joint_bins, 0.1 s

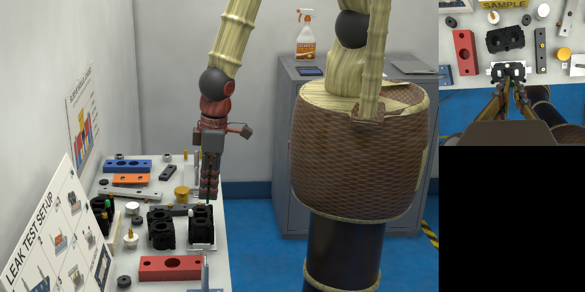R joints -58 19 40 97 -9 21 44, 319 427 982, 8 2 -100, 37 -93 1, 10. Torso joints 399. Camera -86 1485 1611, 30 -86 -41, -94 -33 0

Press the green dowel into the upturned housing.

127 129 128 127 128 128 129 0 128
